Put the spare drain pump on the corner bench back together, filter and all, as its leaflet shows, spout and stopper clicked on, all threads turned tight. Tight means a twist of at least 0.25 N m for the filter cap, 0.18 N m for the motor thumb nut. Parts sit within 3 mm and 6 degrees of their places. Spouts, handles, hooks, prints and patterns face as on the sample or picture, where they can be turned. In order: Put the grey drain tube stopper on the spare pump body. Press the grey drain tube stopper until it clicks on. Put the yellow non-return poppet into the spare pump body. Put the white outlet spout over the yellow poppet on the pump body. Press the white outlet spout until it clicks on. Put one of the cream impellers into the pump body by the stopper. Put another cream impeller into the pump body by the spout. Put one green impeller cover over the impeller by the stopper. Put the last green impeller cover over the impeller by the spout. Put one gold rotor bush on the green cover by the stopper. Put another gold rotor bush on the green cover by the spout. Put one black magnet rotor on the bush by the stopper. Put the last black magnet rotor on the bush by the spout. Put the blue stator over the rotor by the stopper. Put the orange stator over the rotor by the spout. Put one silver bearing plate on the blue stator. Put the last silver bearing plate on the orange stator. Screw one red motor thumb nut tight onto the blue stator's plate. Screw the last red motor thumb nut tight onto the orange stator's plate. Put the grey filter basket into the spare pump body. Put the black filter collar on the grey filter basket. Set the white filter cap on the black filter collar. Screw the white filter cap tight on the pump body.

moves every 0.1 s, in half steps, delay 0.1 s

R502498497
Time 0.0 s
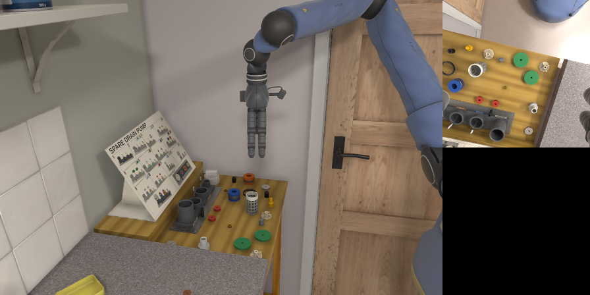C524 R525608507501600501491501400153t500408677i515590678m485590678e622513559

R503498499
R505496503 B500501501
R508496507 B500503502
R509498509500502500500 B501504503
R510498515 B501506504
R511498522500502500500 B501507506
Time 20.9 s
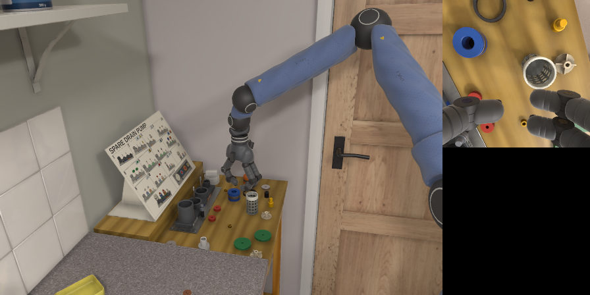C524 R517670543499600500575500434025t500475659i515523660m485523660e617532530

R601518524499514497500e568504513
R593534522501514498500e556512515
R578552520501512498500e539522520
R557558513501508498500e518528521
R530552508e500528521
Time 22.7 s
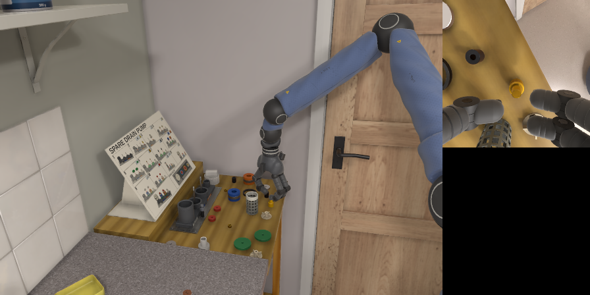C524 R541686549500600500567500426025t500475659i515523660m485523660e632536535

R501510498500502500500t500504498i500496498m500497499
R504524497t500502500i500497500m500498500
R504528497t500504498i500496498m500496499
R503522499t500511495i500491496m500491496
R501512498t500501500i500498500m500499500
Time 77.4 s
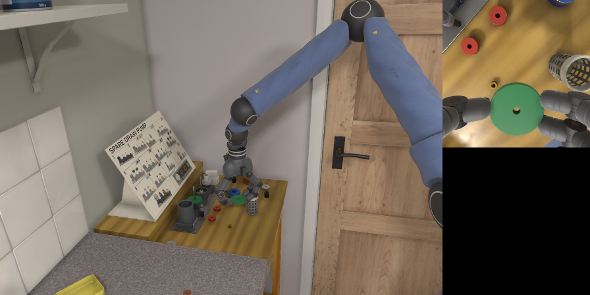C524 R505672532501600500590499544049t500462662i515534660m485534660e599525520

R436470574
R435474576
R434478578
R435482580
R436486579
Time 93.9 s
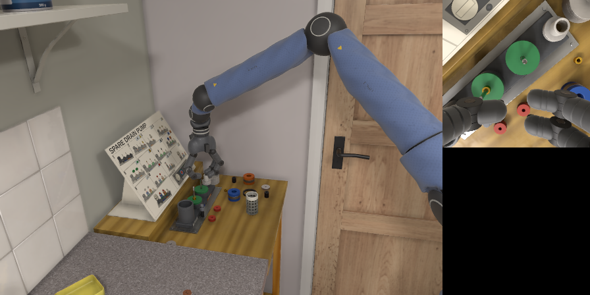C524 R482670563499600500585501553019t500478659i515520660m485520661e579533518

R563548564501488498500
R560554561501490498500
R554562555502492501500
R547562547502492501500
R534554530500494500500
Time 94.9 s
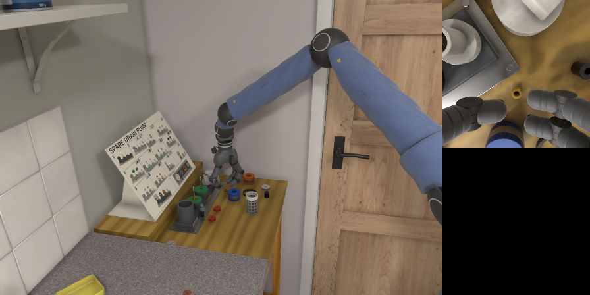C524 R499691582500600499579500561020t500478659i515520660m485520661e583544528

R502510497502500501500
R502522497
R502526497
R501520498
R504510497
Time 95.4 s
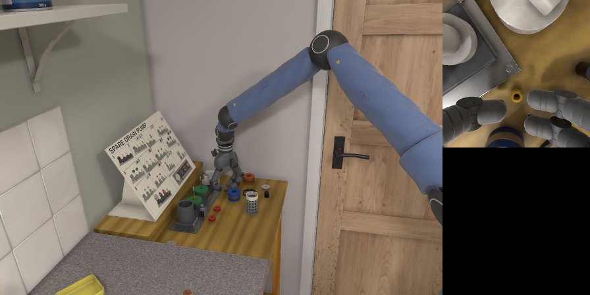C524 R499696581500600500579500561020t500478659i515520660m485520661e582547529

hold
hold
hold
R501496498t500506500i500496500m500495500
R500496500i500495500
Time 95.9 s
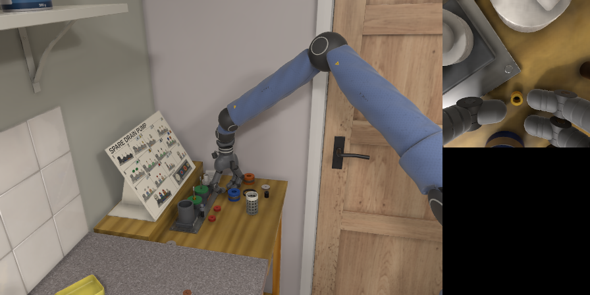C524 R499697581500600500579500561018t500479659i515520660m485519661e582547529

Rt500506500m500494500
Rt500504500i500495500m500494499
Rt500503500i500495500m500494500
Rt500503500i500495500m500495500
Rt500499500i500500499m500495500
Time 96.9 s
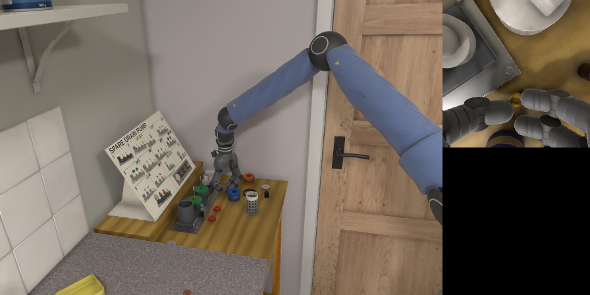C524 R498693581500600500579500561004t500485659i515514660m485509659e583545529

R483408486501502498500m500499500e491470475
R468404480501504498500
R456410471500504500500
R442420465500506500500
R433434460500508500500
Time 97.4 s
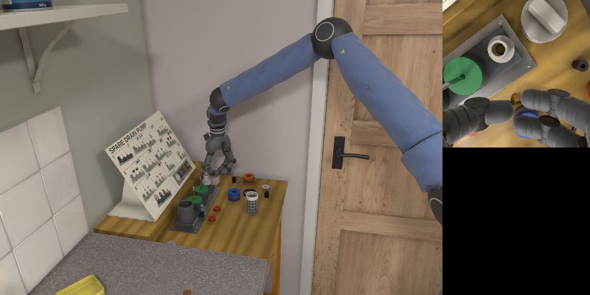C524 R486669575500600501582500558003t500485659i515514660m485508659e581535520

R429460458499508497500
R434486459498508499500
R453510469500506500500
R476520485
R495514493499502502500
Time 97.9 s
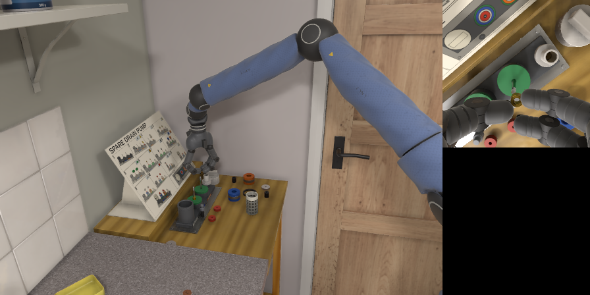C524 R473669567501600501584499554003t500485659i515514660m485508659e569537514

R504504497
hold
hold
R502504497
R504512497
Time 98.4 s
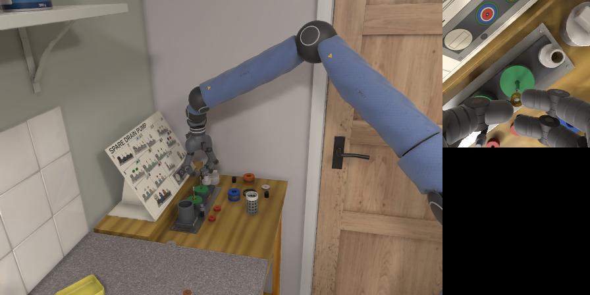C524 R473670567500600500585500553003t500485659i515514660m485508659e569538515

R505518498
R503520499
R501534498501500503500
R501548498
R504550497
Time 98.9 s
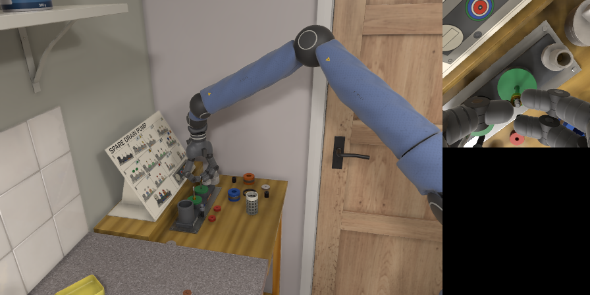C524 R474680567500600500585500553003t500486659i515514660m485508659e568542518

R504540497
R502520497
R501502498
Ri500496498
hold
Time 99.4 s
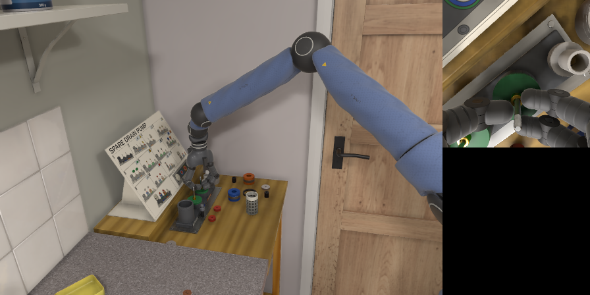C524 R474685567500600500585500553003t500486659i515514660m485508659e567545519

hold
Rt500501500i500499500
Rt500499500i500501500m500501500
R504496497t500497500i500502500m500503500
Rt500496500i500504500m500504500
Rt500492500i500509500m500512500
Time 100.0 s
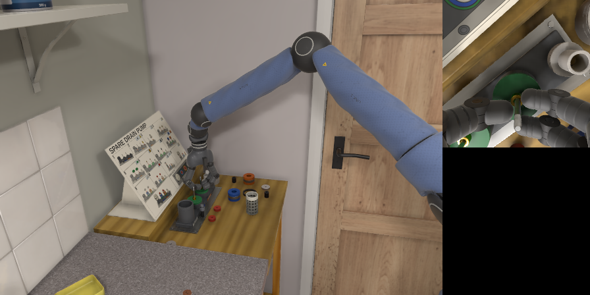C524 R474685567500600500585500553007t500483659i515516660m485510659e568545519

Rt500493500i500507500m500511501
hold
hold
Rm500502500
hold
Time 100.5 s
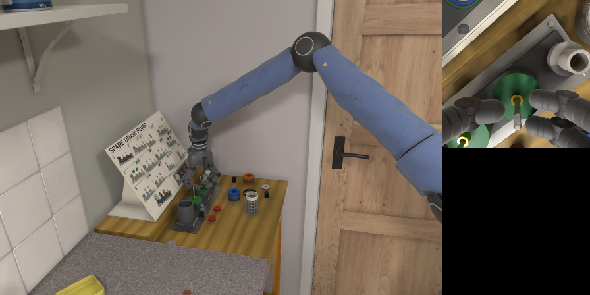C524 R474685567500600500585500553024t500476659i515522661m485522660e568545519

hold
R501492498
R501474498
R504454497
R506432497
R513426498
R538440498
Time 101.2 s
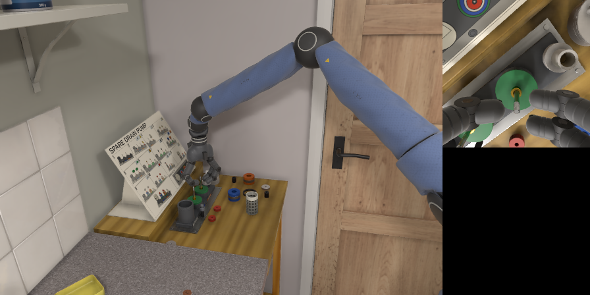C524 R474675567499600500585500553024t500476659i515522661m485522660e571538517

R570466498e548478513
R593490497e566482525
R604506498e570490530
R608518496499500497500e570494530
R608524496
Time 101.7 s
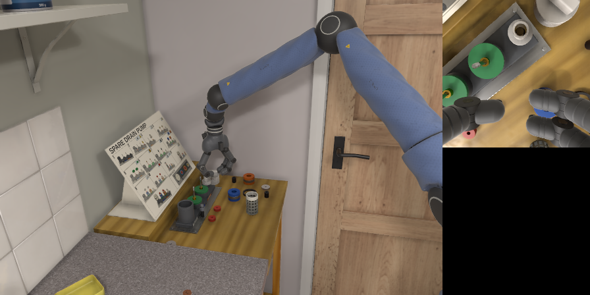C524 R495671567499600500585501553024t500476659i515522661m485522660e591531522

R605528496
R605532496
R605534496
R604536498
R598536497
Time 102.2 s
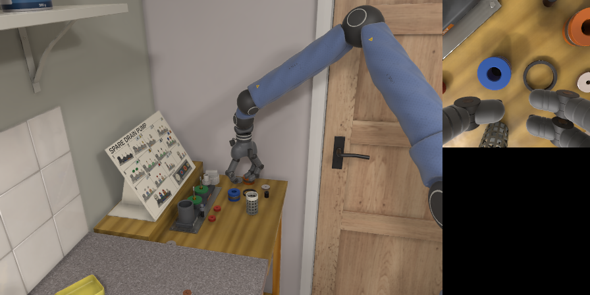C524 R523680567500600500585500553024t500476659i515523661m485522660e611529527

R591536498
R570530498
R549522498
R524512497
R508502498
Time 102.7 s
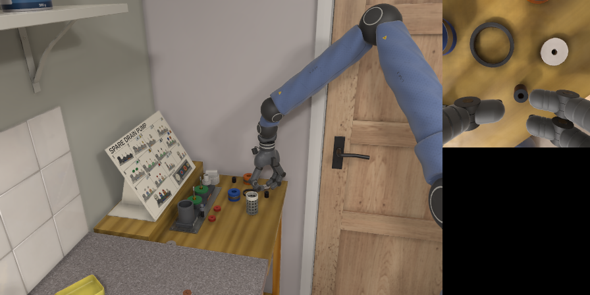C524 R541689567500600500585500553024t500476659i515523661m485522660e620529529

hold
hold
R501512498
R501528498
R503532499
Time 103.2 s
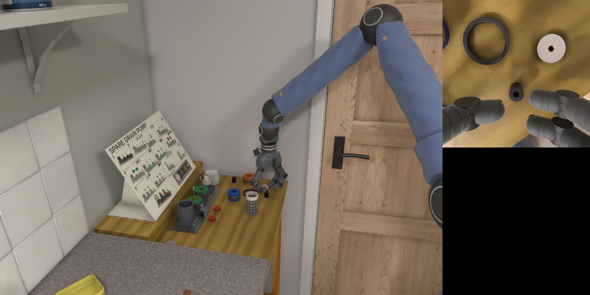C524 R541692567500600500585500553024t500476659i515523661m485522660e618531530

R503524499
R504512497
hold
hold
hold
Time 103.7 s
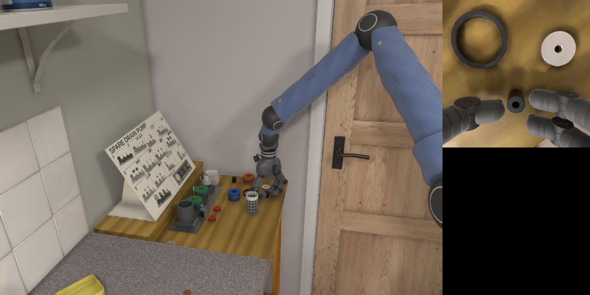C524 R541696567500600500585500553024t500476659i515523661m485522660e618534532

R501496498t500505500i500495500m500496500
Rt500506500m500495500
Ri500494500
Rt500504500i500494499m500495500
Rt500499500i500494499m500495500
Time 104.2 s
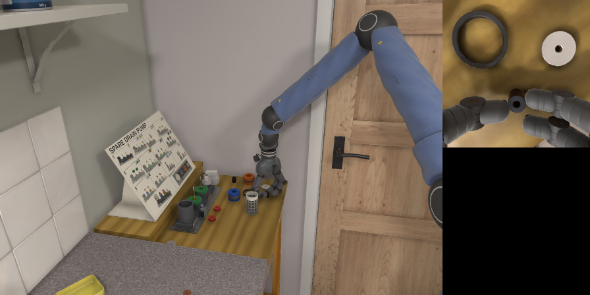C524 R541696567500600500585500553013t500482659i515517661m485517660e618534532

Rt500498500i500500499m500495500
Rm500495500
Rm500495500
Rm500495500
Rt500501500m500500499
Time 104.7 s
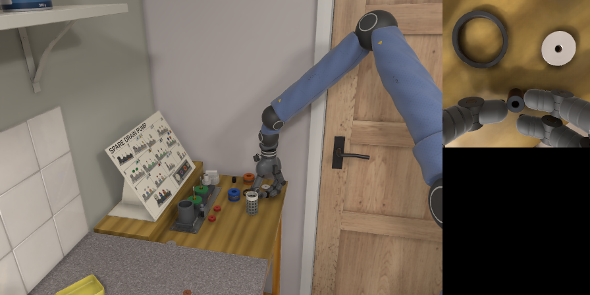C524 R541696567500600500585500553012t500480659i515517660m485510660e618534532

Rt500504498i500498499m500500499
Ri500497499m500500499
Rt500506500i500499500m500497501
Rt500501500m500499500
R501494498t500501499i500498499
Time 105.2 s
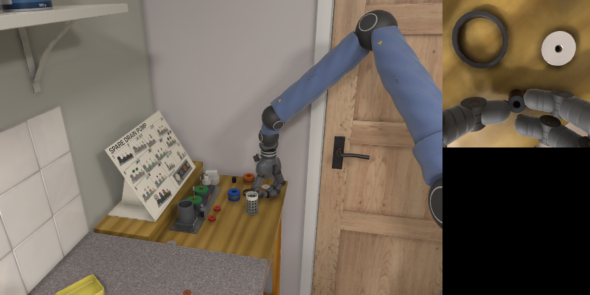C524 R541696567500600500585500553007t500483659i515518660m485508660e618534532

R497478498
R489458496t500503499i500496499m500499500
R469436490
R448426483
R428428478
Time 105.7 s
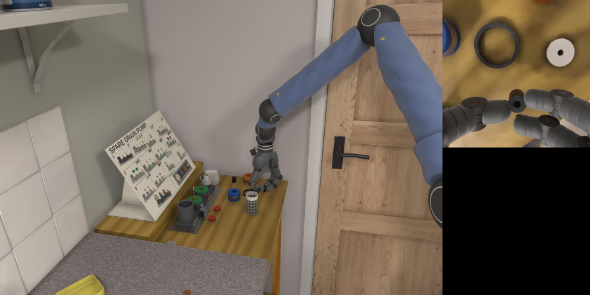C524 R533682565500600500585500553007t500483659i515517660m485507659e617528528

R417438477i500496498
R412448474
R407452474499500502500
R407456474
R405460473
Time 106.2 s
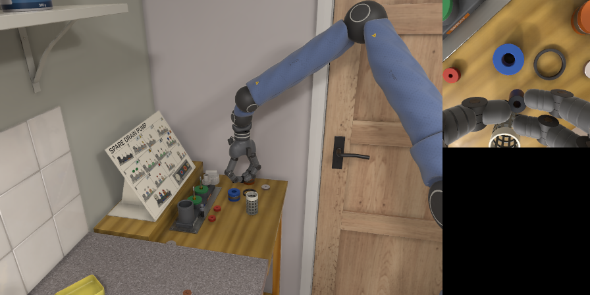C524 R508670558500600500585500553007t500483659i515517660m485507659e603526522

R404466472
R404472472
R404476472
R402480471
R404488472
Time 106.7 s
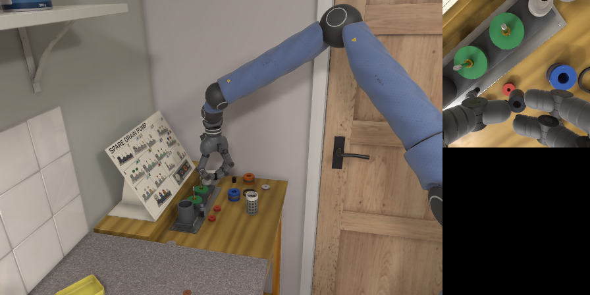C524 R481664551501600500585500553007t500483659i515517660m485507659e582528515

R412498474
R437510481
R463518489
R487512495
hold
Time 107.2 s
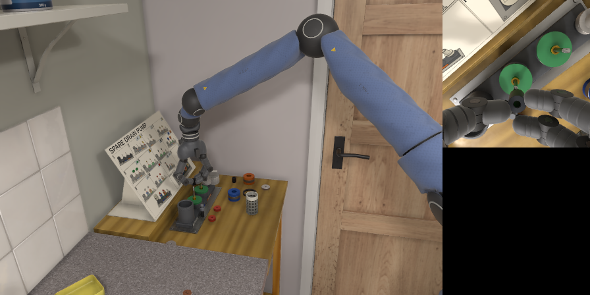C524 R468668548501600500585500553007t500483659i515517660m485507659e569533511

R504494497
hold
hold
hold
R502504501498500503500
R502510501496500507500
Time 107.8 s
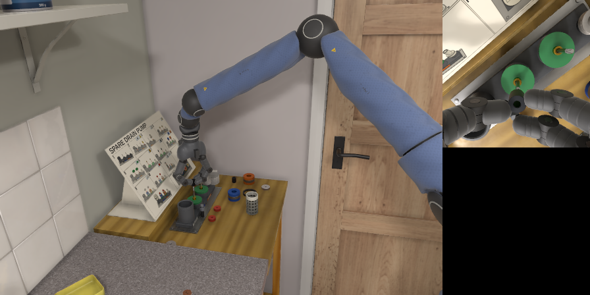C524 R468668547500600500585500553007t500483659i515517660m485507659e570534512

R504514500
R503514499
R502528497
R502542497
R504546497
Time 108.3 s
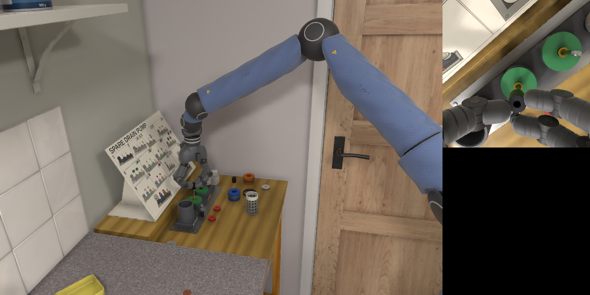C524 R468676548497600498585503553007t500483659i515517660m485507659e570538516

R503540499
R503522499
hold
R504496497
hold
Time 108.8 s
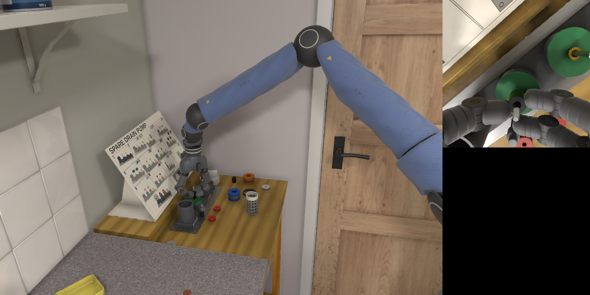C524 R468682548497600498585503553007t500483659i515517660m485507659e569541517

hold
hold
Rt500501500i500497499
Ri500499500
Rt500499500i500501500m500501500
Rt500498500i500502500m500503500
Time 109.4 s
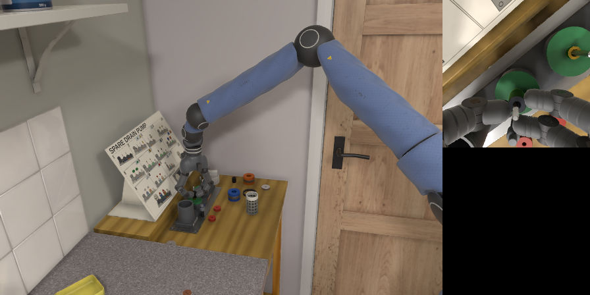C524 R468682548497600498585504553007t500483659i515517660m485507659e569541517

Rt500496500i500504500m500504500
Rt500495500i500505500m500505500
Rt500494500i500506500m500512501
Rt500497500i500502500
hold
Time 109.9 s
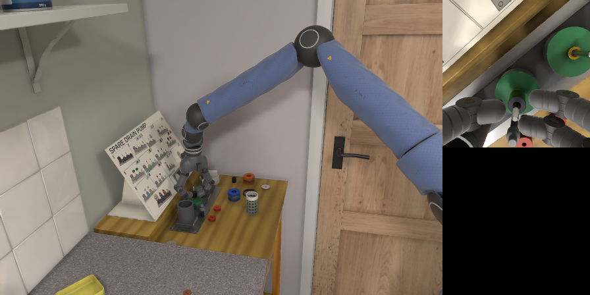C524 R468682548497600498585504553022t500476659i515523660m485518660e569541517

Rm500504500
R501494498i500499500
R501474498
R503452499
R509432505500506500500
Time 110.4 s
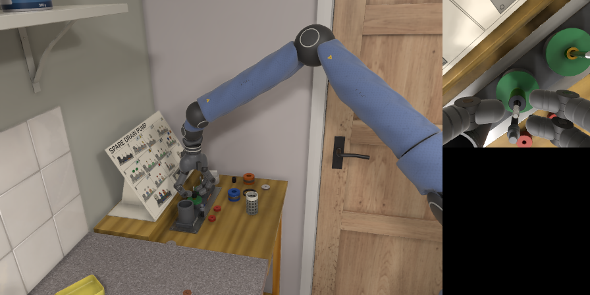C524 R468677548497600498585504553023t500476659i515522660m485522660e570539516

R516428516500516500500
R531442540501536498500
R546464562501554498500
R556488577499566497500
R560502581499572497500
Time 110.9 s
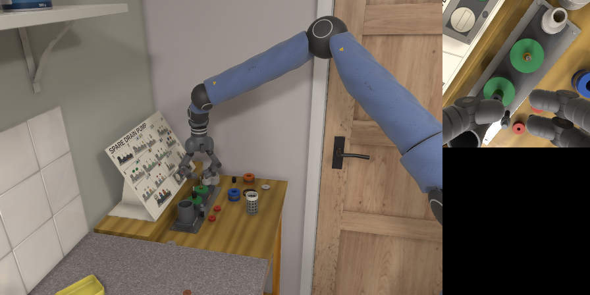C524 R479666562497600499599503512023t500476659i515522660m485522660e580537521

R562514582500574496500
R560520581502574497500
R562530582501574498500
R562536582501572498500
R560542581499572497500
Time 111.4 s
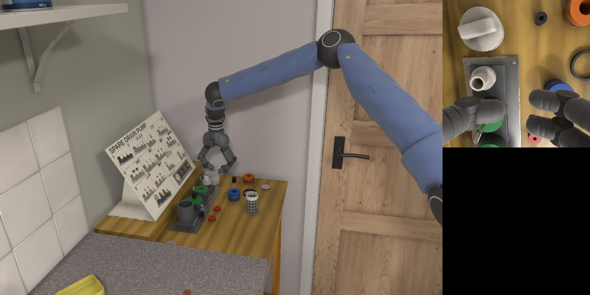C524 R493673583499600500588501453023t500476659i515522660m485522660e591549534

R558544578499568497500
R551550569501560498500
R544548557501552498500
R531542538501536498500
R519534520503520499500
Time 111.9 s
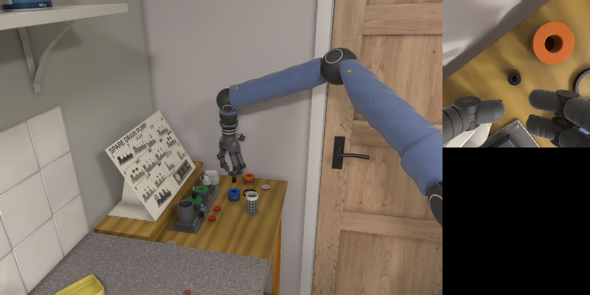C524 R505687600500600499552499415023t500476659i515522660m485522660e596563543

R508518507
hold
hold
R504496497500500500500
R504498497
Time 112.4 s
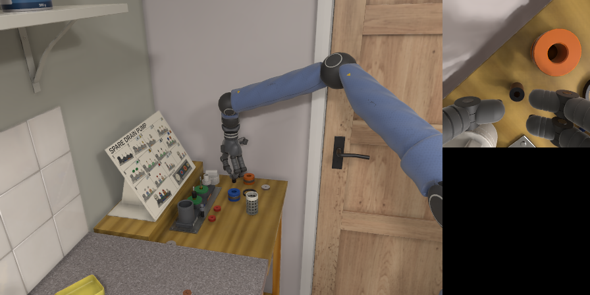C524 R505689601500600500550500414023t500476659i515522660m485522660e596565544

R502512497
R502524497
R504530497
R504522497
R504510497
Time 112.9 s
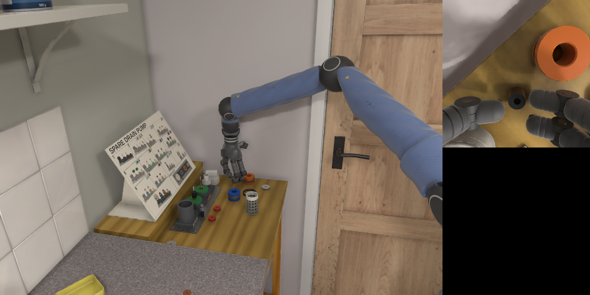C524 R505695601500600500550500414023t500476659i515522660m485522660e596569545

R502500497
hold
hold
Rt500505500i500496500m500496500
Ri500495500m500495500
Rt500505500i500495500m500495500
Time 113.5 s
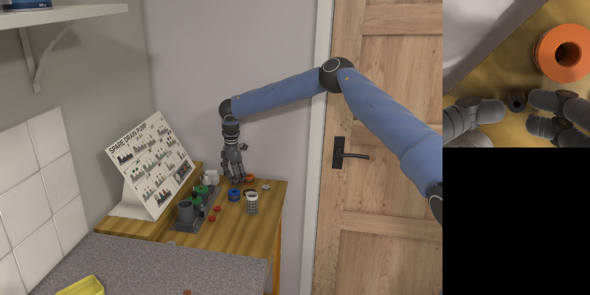C524 R505696601500600500551500414018t500480659i515520660m485519660e595569545

Rt500504500i500495500m500495500
Ri500495500m500495500
Rt500498500i500500499m500495500
Ri500501499m500495500
Rt500498499m500495500
